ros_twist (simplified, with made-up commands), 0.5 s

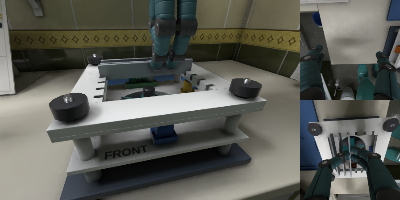R 374 -57 858, 0 1 -100, -100 -9 0, 0, tips 0 -9 145, 12 7 147, -12 8 147. L 382 269 904, 0 0 -100, 0 -100 0, 126, tips 0 75 145, 12 -74 147, -12 -74 147. Base. Head -8 29. Camera 181 -12 898, 86 -12 -49, -14 -99 0

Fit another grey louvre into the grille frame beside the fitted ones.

right_twist: {linear: {x: 0.000, y: 0.000, z: 0.006}, angular: {x: 0.00, y: 0.00, z: 0.00}}
right_gripper: {position: 0.007}
right_thumb: {thumb_x: 0.000, thumb_y: -0.027, thumb_z: 0.009}
right_index: {index_x: 0.000, index_y: 0.023, index_z: 0.006}
right_middle: {middle_x: 0.000, middle_y: 0.023, middle_z: 0.007}
left_twist: {linear: {x: 0.000, y: 0.000, z: 0.000}, angular: {x: 0.00, y: 0.00, z: 0.00}}
left_gripper: {position: 0.126}
left_thumb: {thumb_x: 0.000, thumb_y: 0.000, thumb_z: 0.000}
left_index: {index_x: 0.000, index_y: 0.000, index_z: 0.000}
left_middle: {middle_x: 0.000, middle_y: 0.000, middle_z: 0.000}
cmd_vel: {linear: {x: 0.000, y: 0.000}, angular: {z: 0.000}}
head: {pan: 0.00, tilt: 0.00}
